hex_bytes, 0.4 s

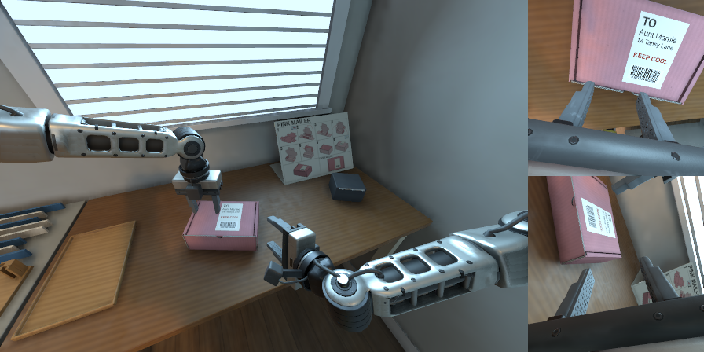R 22 376 269, -49 35 80, 0 -91 41, 60. L -169 383 357, 0 100 0, 100 0 -2, 55. Base. Camera 547, 0 59 80, 100 0 0

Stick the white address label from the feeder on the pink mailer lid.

80080080080080080073F80141E66C7F980A7FF6E9800800800
